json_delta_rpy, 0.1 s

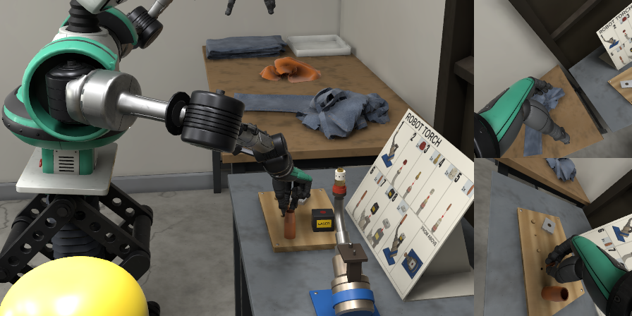R 473 -23 62, 0 0 -100, 62 79 0, 0, tips 15 38 125, 24 54 126, 6 53 125, -10 40 61, -21 40 55. L 434 401 463, 0 0 -100, -100 0 0, 96, tips 15 12 123, 21 -106 124, 4 -106 125, -13 -107 122, -28 -104 102. Base. Camera 243 -1446 777, 7 92 -38, 100 -9 -2

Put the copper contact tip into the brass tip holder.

{"right": {"position": {"x": -3.2, "y": -2.5, "z": 22.1}, "ring": {"ring_x": 0.0, "ring_y": 1.0, "ring_z": -0.8}}}
